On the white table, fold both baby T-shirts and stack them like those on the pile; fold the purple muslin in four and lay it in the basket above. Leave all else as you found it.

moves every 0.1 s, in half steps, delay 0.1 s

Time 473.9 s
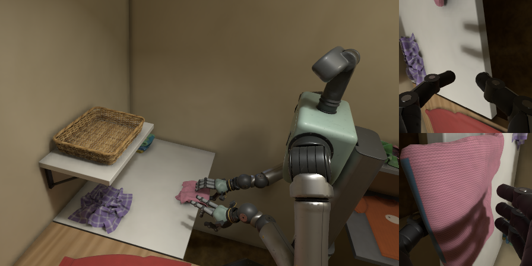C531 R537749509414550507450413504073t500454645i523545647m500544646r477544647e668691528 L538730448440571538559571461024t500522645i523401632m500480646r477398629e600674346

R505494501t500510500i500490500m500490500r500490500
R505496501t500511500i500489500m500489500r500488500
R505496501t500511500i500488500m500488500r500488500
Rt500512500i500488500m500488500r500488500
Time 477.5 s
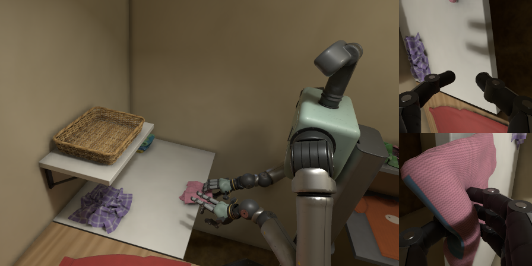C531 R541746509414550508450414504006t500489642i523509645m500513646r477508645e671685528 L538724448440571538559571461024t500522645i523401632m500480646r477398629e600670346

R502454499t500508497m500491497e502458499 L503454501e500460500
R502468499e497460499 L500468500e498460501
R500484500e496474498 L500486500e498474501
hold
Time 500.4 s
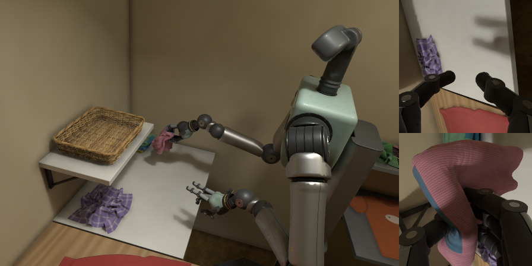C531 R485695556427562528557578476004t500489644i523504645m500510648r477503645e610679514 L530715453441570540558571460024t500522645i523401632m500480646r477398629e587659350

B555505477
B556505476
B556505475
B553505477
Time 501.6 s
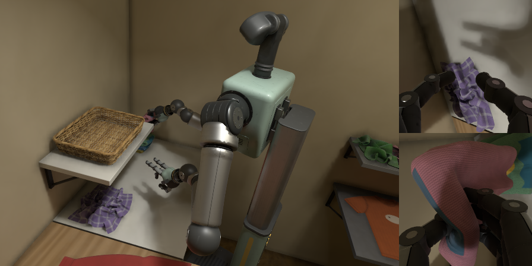C531 R454695594432563538554578467004t500489644i523504645m500511648r477503645e573679532 L484715485448571548551571452024t500522645i523401632m500480646r477398629e526659374

hold
hold
hold
hold
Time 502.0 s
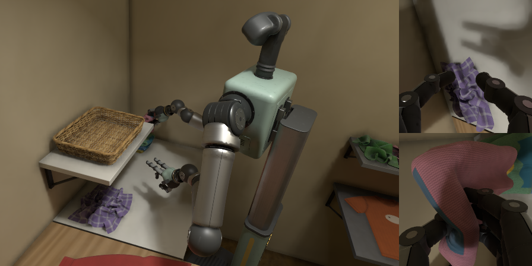C531 R454696594432563538554578467004t500489644i523504645m500511648r477503645e573679533 L484715485448571548552571452024t500522645i523401632m500480646r477398629e526659374

hold
hold
hold
hold
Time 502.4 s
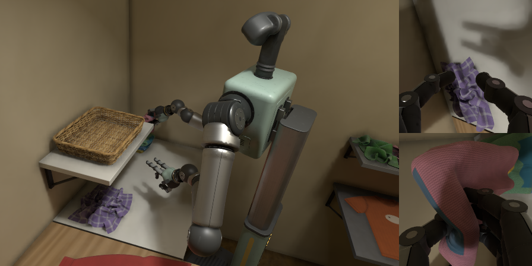C531 R454695594432563538554578467004t500489644i523504645m500511648r477503645e573679533 L484715485448571548551571452024t500522645i523401632m500480646r477398629e526659374

hold
hold
hold
hold
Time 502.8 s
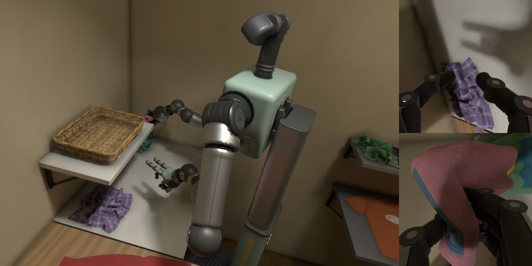C531 R454695594432563538554578467004t500489644i523504645m500511648r477503645e573679533 L484715485448571548551571452024t500522645i523401632m500480646r477398629e526659374

hold
hold
hold
hold
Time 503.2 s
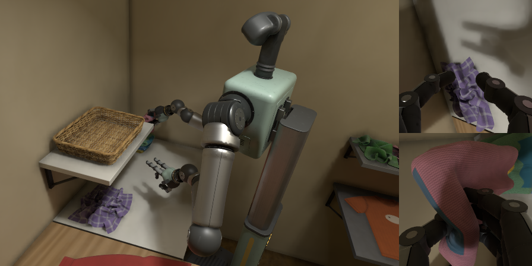C531 R454695594432563538554578467004t500489644i523504645m500511648r477503645e573679533 L484715485448571548551571452024t500522645i523401632m500480646r477398629e526659374

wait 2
R489498509502496499500e479494496 L490506483500496500500
R473500518502494499500 L477514467500490500500
R466500522502492499500 L471516461500490500500
R468500521503492498500 L471516461500490500500
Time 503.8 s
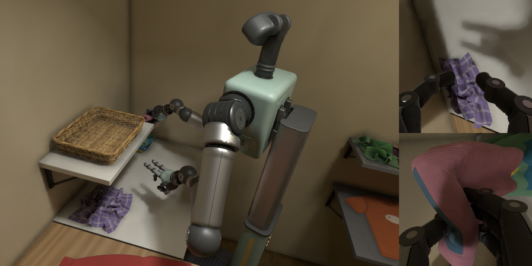C531 R451695596431563537555578469004t500489644i523504645m500511648r477503645e569678532 L481717482446571546553571453024t500522645i523401632m500480646r477398629e525658372

R470500520503492498500 L473516460500490500500
R471500521504492500500 L473516460500488500500
R469498522504492500500 L474514462500488500500
R469500522503492498500 L474514462500490500500
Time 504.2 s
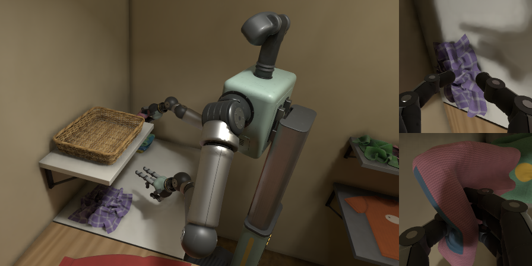C531 R443696600430563534558578475004t500489644i523504645m500511648r477503645e562675536 L474721473443571542557571458024t500522645i523401632m500480646r477398629e522653368

R469502522502494499500 L474516462500490500500
R468504521500496500500e460480507 L471516461500488500500
R468504521500496500500e454476501 L473516460500488500500
R468504521500496500500 L473516460500490500500
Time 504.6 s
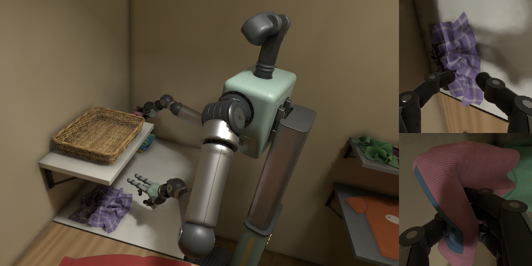C531 R436697605429563532560577479004t500489644i523504645m500511648r477503645e555671540 L468724465440571537560571463024t500522645i523401632m500480646r477398629e519649365

R469504522501496502500 L473516460500490500500
R471504521 L474516462500488500500
R471504521500498500500 L474514462500488500500
R471504521500496500500 L475514464498490501500e484488496
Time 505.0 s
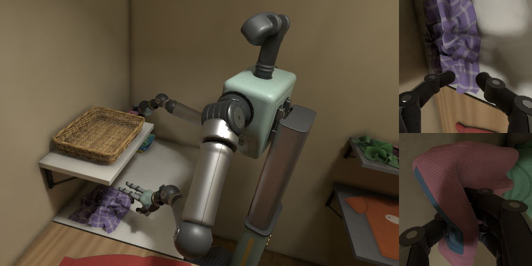C531 R428698609428563530560578481004t500489644i523504645m500511648r477503645e547666543 L461728456437571532563571468024t500522645i523401632m500480646r477398629e517646363

R482502513 L485508478e487492498
L496500493500498500500
hold
hold
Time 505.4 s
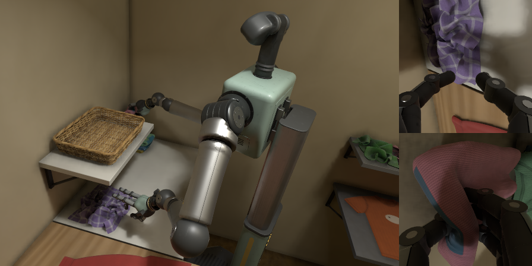C531 R423699612428563529561578482004t500489644i523504645m500511648r477503645e543663547 L457730451436571529565571471024t500522645i523401632m500480646r477398629e515644362

hold
hold
L502498503
L502498503
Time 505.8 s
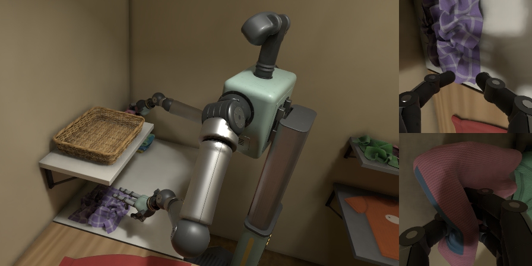C531 R424699612428563529560578482004t500489644i523504645m500511648r477503645e543663547 L457730451436571529565571471024t500522645i523401632m500480646r477398629e515644362

hold
hold
hold
hold
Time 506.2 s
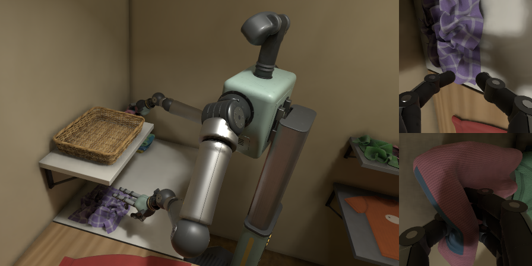C531 R424699612428563529560578482004t500489644i523504645m500511648r477503645e543663547 L457730451436571529565571471024t500522645i523401632m500480646r477398629e515644362

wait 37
R503506501
R501514502
R499518503
R498516501498500501500
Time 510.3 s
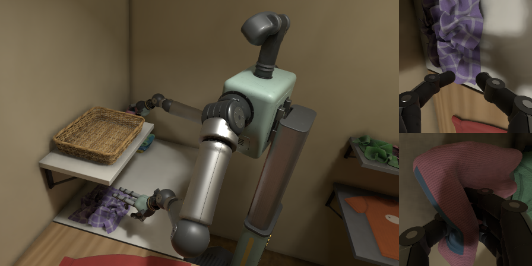C531 R423701612428563529560578482004t500489644i523504645m500511648r477503645e543662547 L457730451436571529565571471024t500522645i523401632m500480646r477398629e515644362

R498516501
R500516500
R503516501
R507514500
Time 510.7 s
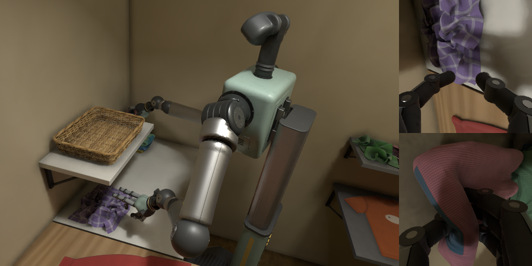C531 R422705612428563529560578481004t500489644i523504645m500511648r477503645e542662548 L457730451436571529565571471024t500522645i523401632m500480646r477398629e515644362

R509514499
R509514499
R511510498
R516508495
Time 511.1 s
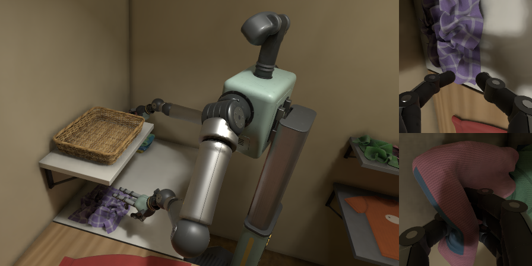C531 R423709612428563529560578481004t500489644i523504645m500511648r477503645e542662548 L457730451436571529565571471024t500522645i523401632m500480646r477398629e515644362

R518508494500498500500
R518508494
R519506496500498500500
R519508496
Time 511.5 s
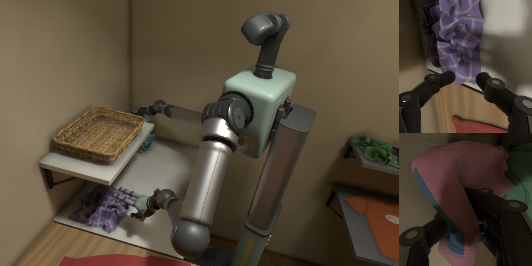C531 R427711611428563528561578482004t500489644i523504645m500511648r477503645e545664546 L457730451436571529565571471024t500522645i523401632m500480646r477398629e515644362

R517506497
R519506496500498500500
R519508493
R519508496
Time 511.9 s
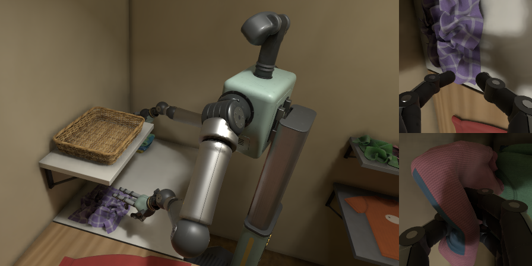C531 R430713610428563527561577483004t500489644i523504645m500511648r477503645e547666544 L457730451436571529565571471024t500522645i523401632m500480646r477398629e515644362

R519508496
R519508496501498502500
R518506494
R519508493
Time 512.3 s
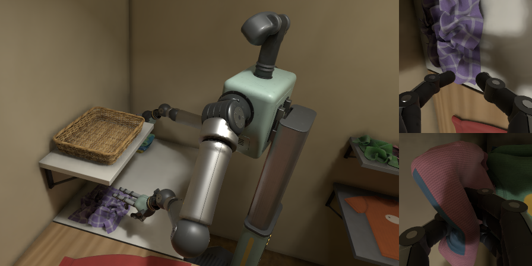C531 R433715609427563527561578484004t500489644i523504645m500511648r477503645e550668542 L457730451436571529565571471024t500522645i523401632m500480646r477398629e515644362

R519510493
R519512493
R521516492
R521514492
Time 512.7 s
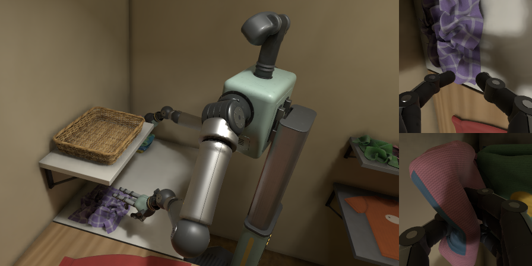C531 R437718607427563527561578484004t500489644i523504645m500511648r477503645e553670540 L457730451436571529565571471024t500522645i523401632m500480646r477398629e515644362

R519514493e516510500
R519514493e519510505
R514508496e512506505
hold
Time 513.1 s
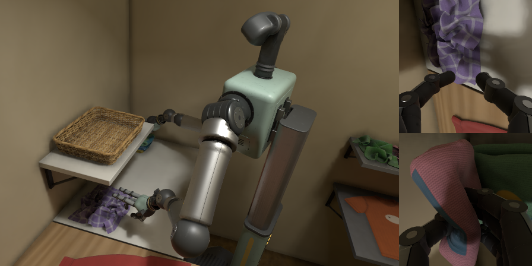C531 R441721606427563527561578484004t500489644i523504645m500511648r477503645e557673539 L457730451436571529565571471024t500522645i523401632m500480646r477398629e515644362

hold
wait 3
R504496502
hold
hold
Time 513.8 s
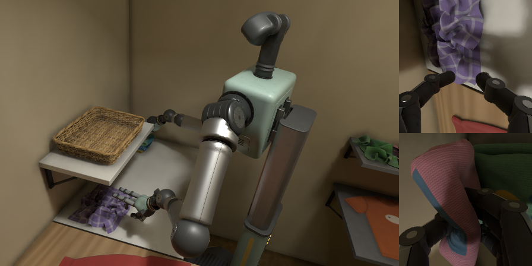C531 R441721606427563527561578484004t500489644i523504645m500511648r477503645e558673539 L457730451436571529565571471024t500522645i523401632m500480646r477398629e515644362

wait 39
R508504498498498501500
R513508495
R516510495501498502500
R515510494
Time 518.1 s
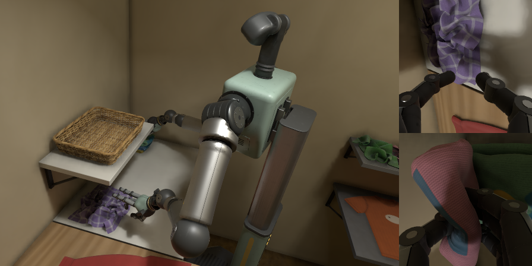C531 R442722605427563526561578484004t500489644i523504645m500511648r477503645e559673539 L457730451436571529565571471024t500522645i523401632m500480646r477398629e515644362

R517512493501498502500
R515510494
R514508496
R514508496
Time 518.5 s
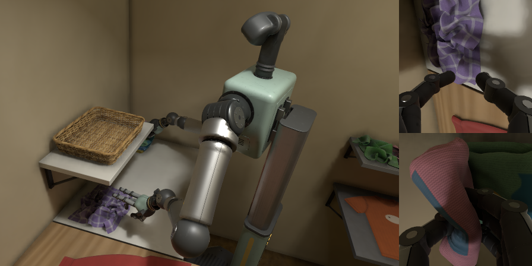C531 R445725604426562525560578485004t500489644i523504645m500511648r477503645e561675537 L457730451436571529565571471024t500522645i523401632m500480646r477398629e515644362

R514508496499500503500
R514508496
R513508495501500502500
R511508496
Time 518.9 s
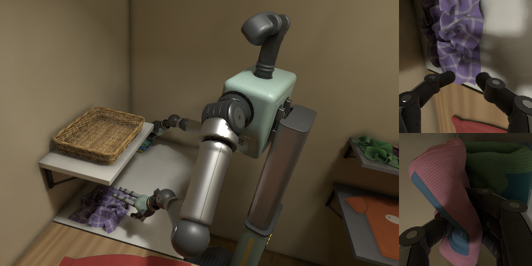C531 R447727603425561525559579485004t500489644i523504645m500511648r477503645e563675536 L457730451436571529565571471024t500522645i523401632m500480646r477398629e515644362

R510506497501500502500
hold
hold
hold
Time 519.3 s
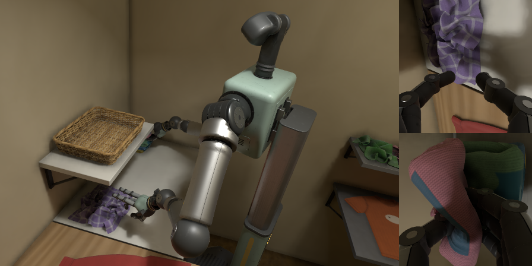C531 R449728602425561526559579485004t500489644i523504645m500511648r477503645e564676535 L457730451436571529565571471024t500522645i523401632m500480646r477398629e515644362

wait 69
R501496502t500513494m500489496
R501494502t500507496i500502500m500495497r500502500
R498494501t500495499i500512501m500505498r500513501
R498494501t500487501i500518502m500512499r500518502
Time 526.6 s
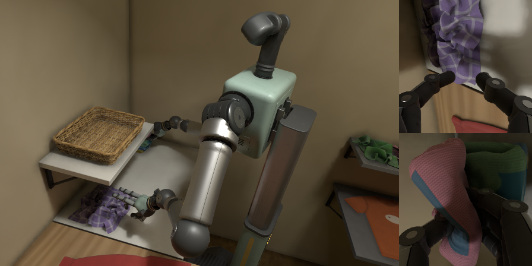C531 R448728602425560526559580485005t500489644i523506645m500511647r477504645e564676535 L457730451436571529565571471024t500522645i523401632m500480646r477398629e515644362

R498492501t500485501i500518501m500513499r500519501
R498492501t500488501m500510500r500512501
R498492501t500494500i500505500m500504500
R498494501r500502500
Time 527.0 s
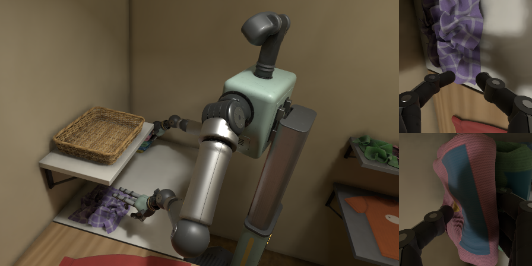C531 R447726603425560526559580486031t500475645i523524647m500524646r477523647e563676535 L457730451436571529565571471024t500522645i523401632m500480646r477398629e515644362

R499494503
R499494503
R501494502
hold
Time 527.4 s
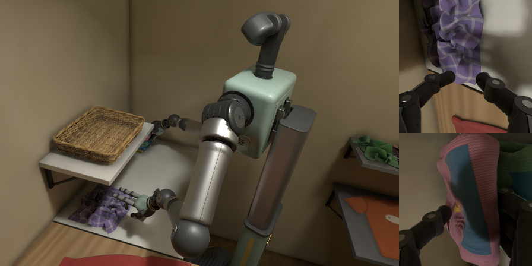C531 R446725603425560526559580485032t500474645i523524647m500524646r477524647e563675535 L457730451436571529565571471024t500522645i523401632m500480646r477398629e515644362

hold
hold
hold
R501498502
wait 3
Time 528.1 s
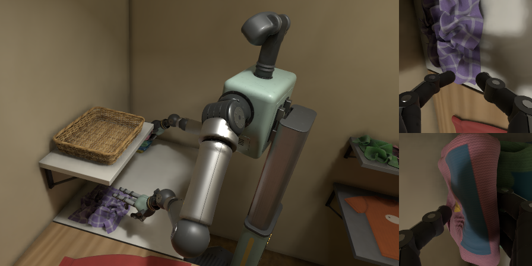C531 R446725603425560526559580485032t500474645i523524647m500524646r477524647e563675535 L457730451436571529565571471024t500522645i523401632m500480646r477398629e515644362

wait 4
R504500500t500501500i500499500m500499500r500499500
R506502499t500504500i500495500m500496500r500495500
R506502499
R506502499t500504500i500495500m500496500r500495500
R506504499t500504500i500495500m500495500r500495500
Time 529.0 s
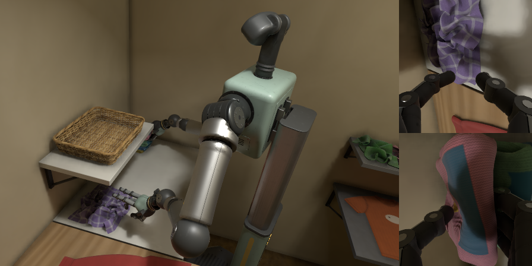C531 R447726603425560526559580485026t500477645i523521647m500521646r477520647e563675535 L457730451436571529565571471024t500522645i523401632m500480646r477398629e515644362

R506504499t500504500i500495500r500495500
R506504499t500504500i500495500m500495500r500495500
R507504500t500504500i500495500m500495500r500495500
R507504500t500504500i500495500m500495500r500495500
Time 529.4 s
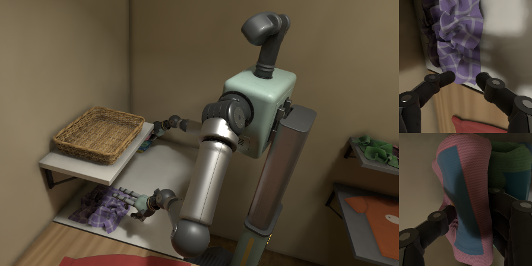C531 R448727603425560526559580485017t500481645i523515647m500516646r477515647e563676535 L457730451436571529565571471024t500522645i523401632m500480646r477398629e515644362

R506502499t500504500i500495500m500495500r500495500
R504500500t500504500m500495500
R503500501t500504500
Rt500502499i500498499m500498499
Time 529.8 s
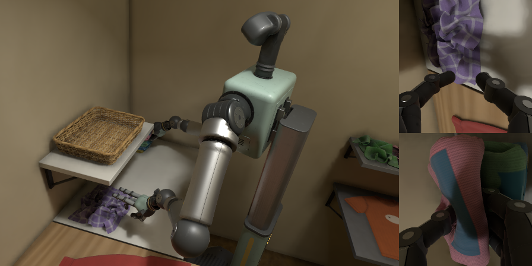C531 R448728602425561526559580485009t500485645i523511647m500511647r477510647e564676535 L457730451436571529565571471024t500522645i523401632m500480646r477398629e515644362

R503498501t500508497i500495498m500495498r500495498
Rt500513494i500492497m500493497r500492497
Rt500514494i500492497m500492497r500492497
hold
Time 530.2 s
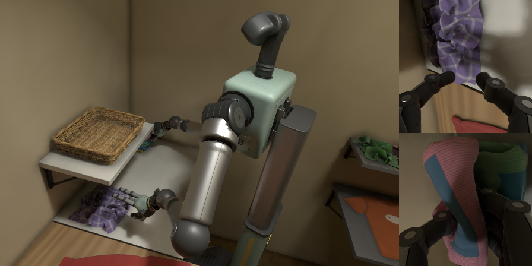C531 R448728602425560526559580485005t500488644i523507645m500511646r477506645e564676535 L457730451436571529565571471024t500522645i523401632m500480646r477398629e515644362

hold
R497486502t500511495r500497499e501500509
R490474503t500510496i500497499m500493498r500498499
R490470506e496498514
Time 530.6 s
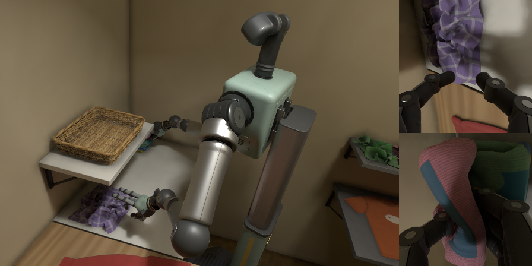C531 R447726603425560526559580486005t500488644i523505645m500511646r477504645e564676535 L457730451436571529565571471024t500522645i523401632m500480646r477398629e515644362

R490470506t500509496e495498515
R488466507
R485464506t500508497i500498499m500493498r500499500
R484464505t500507497
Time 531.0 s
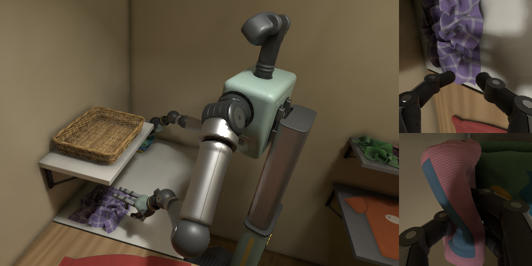C531 R444720604425561526559579485005t500488644i523505645m500511647r477504645e563675537 L457730451436571529565571471024t500522645i523401632m500480646r477398629e515644362

R484464505m500494498
R485464506i500498500
R486464508t500506498r500499500
R493462504
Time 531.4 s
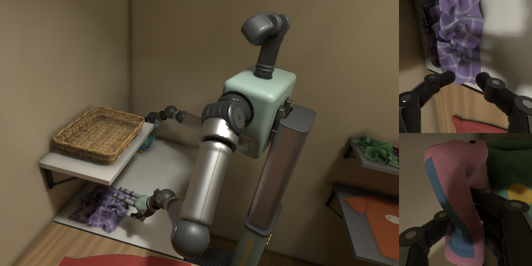C531 R440712605425560526559580485005t500488644i523506646m500511647r477505645e560674538 L457730451436571529565571471024t500522645i523401632m500480646r477398629e515644362

R499464498i500498499
R501464497t500505498m500495498e499498503
R502464499t500504499i500499500m500495499r500499500e500500504
R503464498m500496499e497498502
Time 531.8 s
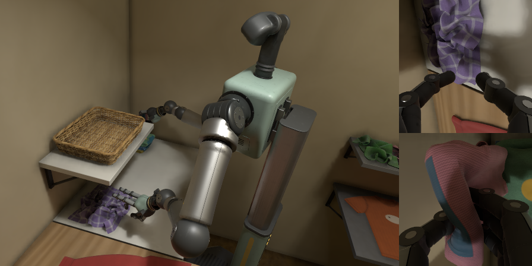C531 R439705605425560526559580486005t500488645i523506646m500511647r477505646e558673538 L457730451436571529565571471024t500522645i523401632m500480646r477398629e515644362

R504466495t500503499r500500499e497500499
R511474487499502498500r500500499e511504498
R520484479499504498500t500502499i500499500r500501500e521510492
R526488473499506498500r500500501e525512488 L503498501
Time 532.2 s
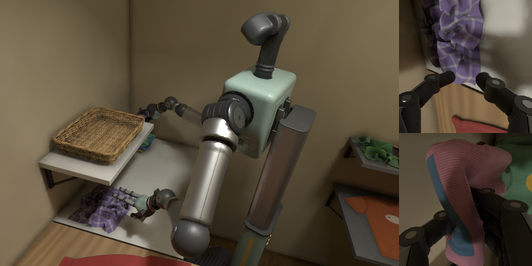C531 R441698603425561526559579485006t500487645i523506647m500511647r477506646e559674538 L457730451436571529565571471024t500522645i523401632m500480646r477398629e515644362

R525490472499508498500m500497499e527512491
R525490472499508498500t500502499i500500499e522510485
R524490474498506497500
R523488473498506497500
